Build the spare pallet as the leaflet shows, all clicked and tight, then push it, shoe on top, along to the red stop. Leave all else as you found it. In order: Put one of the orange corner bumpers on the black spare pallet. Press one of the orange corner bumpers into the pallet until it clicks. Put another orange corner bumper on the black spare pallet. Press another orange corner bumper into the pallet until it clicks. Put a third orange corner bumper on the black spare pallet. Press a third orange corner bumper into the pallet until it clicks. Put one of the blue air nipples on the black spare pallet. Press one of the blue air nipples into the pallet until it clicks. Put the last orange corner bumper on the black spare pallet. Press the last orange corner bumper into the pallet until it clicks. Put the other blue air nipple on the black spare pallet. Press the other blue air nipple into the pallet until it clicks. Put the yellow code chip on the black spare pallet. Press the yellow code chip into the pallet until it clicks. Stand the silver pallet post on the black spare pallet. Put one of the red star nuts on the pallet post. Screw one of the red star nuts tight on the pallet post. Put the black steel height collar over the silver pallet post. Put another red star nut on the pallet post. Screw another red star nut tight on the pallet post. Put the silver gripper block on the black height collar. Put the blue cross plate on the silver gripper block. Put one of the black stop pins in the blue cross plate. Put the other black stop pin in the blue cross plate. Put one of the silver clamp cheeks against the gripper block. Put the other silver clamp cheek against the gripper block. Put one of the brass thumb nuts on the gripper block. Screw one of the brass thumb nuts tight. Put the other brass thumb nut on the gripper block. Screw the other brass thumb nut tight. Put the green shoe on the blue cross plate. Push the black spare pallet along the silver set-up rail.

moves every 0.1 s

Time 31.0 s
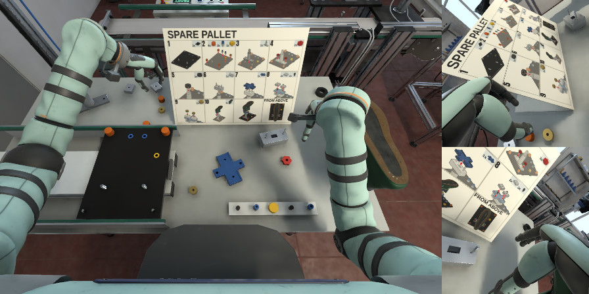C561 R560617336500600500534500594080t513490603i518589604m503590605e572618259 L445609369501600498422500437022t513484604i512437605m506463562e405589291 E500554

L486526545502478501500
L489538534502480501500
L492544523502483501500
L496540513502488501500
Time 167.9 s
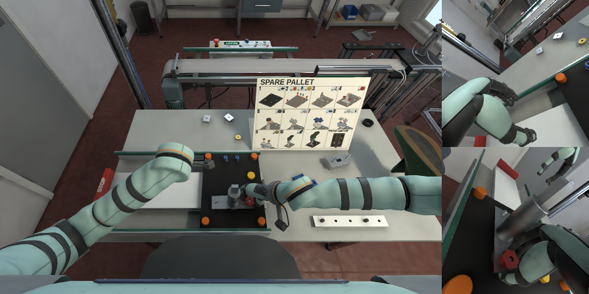C556 R521658307494600500417495556027t513518605i520558605m505558605e609585281 L467632326500600500534500406052t512493604i517428605m503428605e415615270 E500554

R499499498498524500500t500503500i500499500m500499500e498525479
R499499498497543500500t501509499i499496499m500497499
R500499499497552500500t501515497i499494498m500495497
R500498500497554500500t502515496i499493498m500493497e465554454
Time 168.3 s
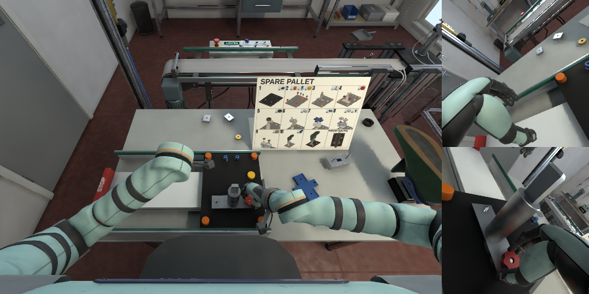C556 R521657307493600498459498591025t512519605i520557605m506557605e605601267 L467632327500600500534500406052t512493604i517428605m503428605e415615270 E500554

R500498500498554499500t502516496i499492498m499492497
R500498500498554499500e438548452
R500498499497554499500
R500498499497550498500t502512497i499495499m500495498
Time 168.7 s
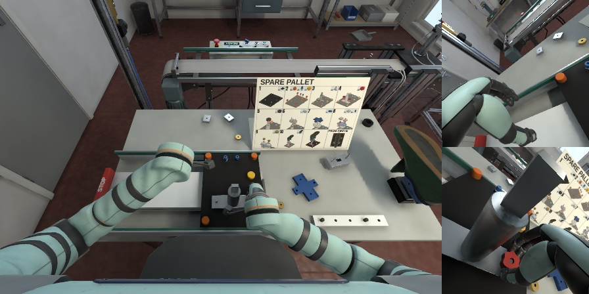C556 R521658308492600499528503596024t512519605i520556605m505556605e579622247 L467632327500600500534500406052t512493604i517428605m503428605e415615271 E500554

R500498498498530498500t501504500i500499500m500498500e450513478
Rt501500500i500501500m500501500
Rt500498500i500501500m500501500
R501499499501495500500t500498500i500502500m500501500
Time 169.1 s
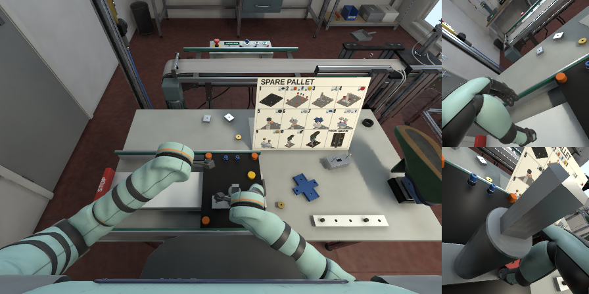C556 R521657307493600499561505579027t512518605i520558605m505558605e567625241 L468632327500600500534500406052t512493604i517428605m503428605e415615270 E500554

R500499499503476500500t500498500i500502500m500502500
R499498499504457500500t500496500i500505500m500505500e568477537
R501498500503448500500t501497500i500505500m501506500
R502499500502446500500m501504500
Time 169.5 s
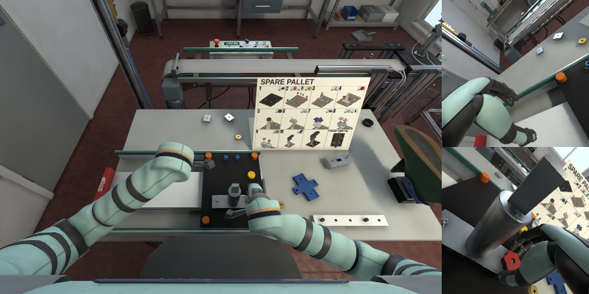C556 R521658308494600501509500600035t512515605i520562605m505563605e591616255 L467632327500600500534500406052t512493604i517428605m503428605e415615271 E500554

R501499499502446501500e553445549
R500498499503447501500t500505500i500497500m500497500
R500498499503447501500t500507500i500495500m500495500e526442547
R500498499502450501500t500502500m500495500
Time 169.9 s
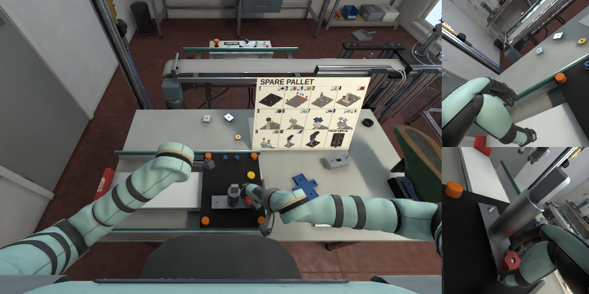C556 R520658307494600501434496575033t513515605i520561605m506562605e608592276 L467632327500600500534500406052t512493604i517428605m503428605e414615271 E500554

R501497501501470501500i500495500m500495500
R501497502500492501500i500495500m500495500
Ri500495500m500495500
R500499498499506500500i499500500m500495500
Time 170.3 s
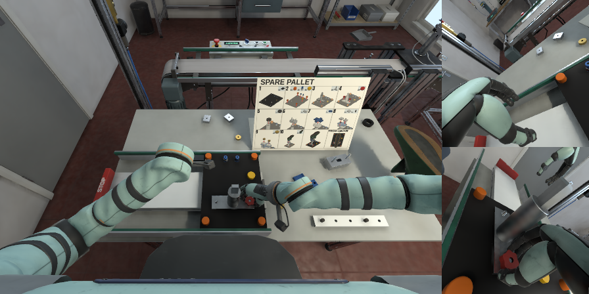C556 R521658307493600500417494556027t513517605i521557606m506557606e609584282 L467632327500600500534500406052t512493604i517428605m503428605e415615270 E500554

R500499498498524500500t500505499i499497499m500498499
R500499499497543500500t500511498i499495499m499496498e491545461
R501499499497552500500t501516497i499492498m499493497
R500499499497554500500t502515497m499492497
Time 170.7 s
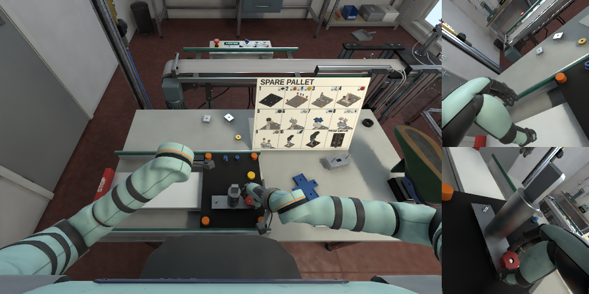C556 R521658307493600499459498591025t512519604i520556606m505557605e605600268 L467632327500600500534500406052t512493604i517428605m503428605e415615270 E500554

R500499499497554499500t502515497i499491498m500491497e452554454
R500498500498554499500t502515496
R500498499498554499500
R500499498497550498500t502512497i499494498m500495498e423529458
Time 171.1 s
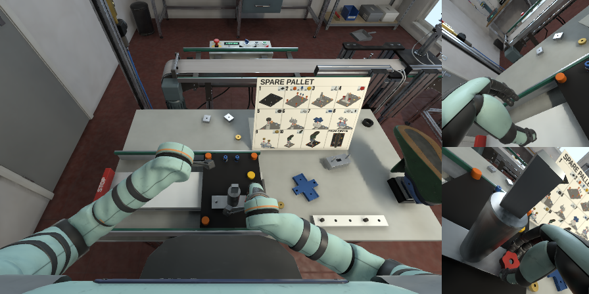C556 R521658308492600500538503592024t512518605i521555605m505555605e579622247 L467632327500600500534500406052t512493604i517428605m503428605e415615271 E500554

R500499498498530498500t501504499i499499499m500498499
Rt501500500i500501500m500501500
Rt500498500i500501500m500501500
R500498499501495500500t501498500i500502500m500501500
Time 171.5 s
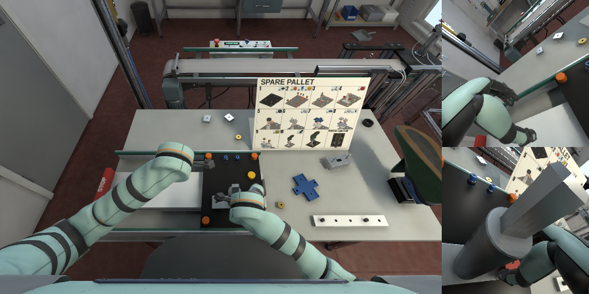C556 R521658307493600500561504579027t512517605i521557605m505558605e567625242 L468632327500600500534500406052t512493604i517428605m503428605e415615270 E500554

R500498499502476500500t500498500i500502500m500502500
R499498499503456500500t500495500i500507500m500506500e569475538
R500499499503447500500t500497500i499506500m500507500
R502499500503446501500t501499500m500505500
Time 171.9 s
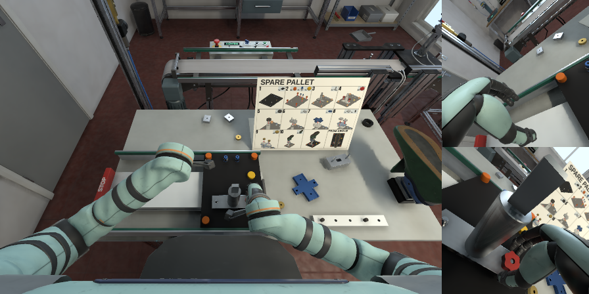C556 R521658308494600501509500600036t512514605i521563605m505563605e591615256 L467632327500600500534500406052t512493604i517428605m503428605e415615271 E500554

R501499500502446501500m500502500e554444550
R501498499502450501500
R501497499501469501500m500499500
R500497499500489501500
